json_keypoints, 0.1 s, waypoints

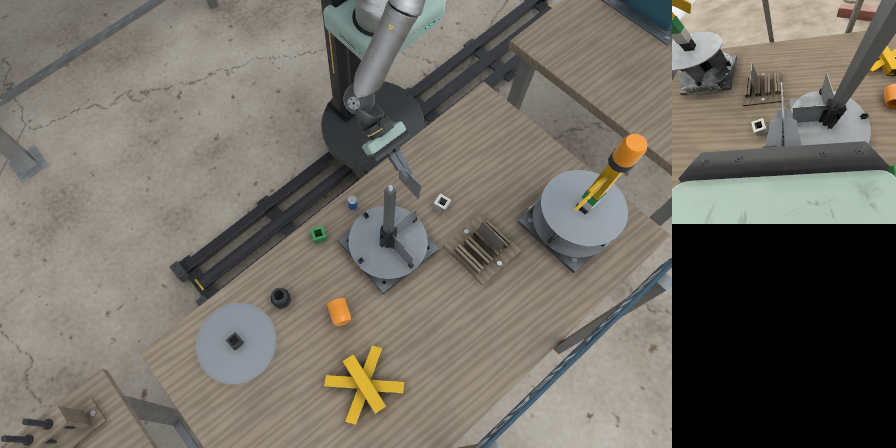R 498 -321 897, 83 -3 -56, -3 -100 0, 1. Base. Camera 959 -832 2178, -34 21 -92, 64 76 -7
{"arm": {"points": [399.0, -317.6, 964.4, 498.6, -310.4, 897.1, 497.9, -331.4, 897.1]}, "base": [0.0, 0.0, 0.000]}

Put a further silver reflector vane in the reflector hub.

{"arm": {"points": [391.1, -320.7, 960.1, 490.8, -314.0, 893.0, 490.1, -334.0, 893.0]}, "base": [0.0, -0.1, 0.000]}
